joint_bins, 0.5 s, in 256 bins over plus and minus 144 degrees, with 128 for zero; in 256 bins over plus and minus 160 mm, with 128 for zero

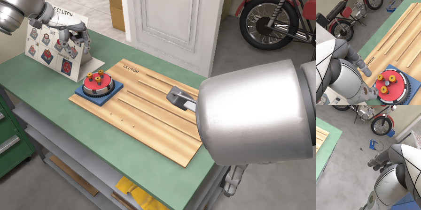R joints 82 93 -57 115 -93 75 -135, 535 -317 304, 0 0 -100, 100 0 0, 104, tips 9 -10 133, 25 112 135, 7 113 135, -11 113 131. L joints 101 98 -106 140 60 -51 68, 539 331 200, 0 0 -100, -99 12 0, 14, tips 15 -30 134, 16 -72 135, 7 -47 80, -11 -43 71. Torso joints 586. Camera 283 -391 659, 45 55 -71, 76 -65 -2

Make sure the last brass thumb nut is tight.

done
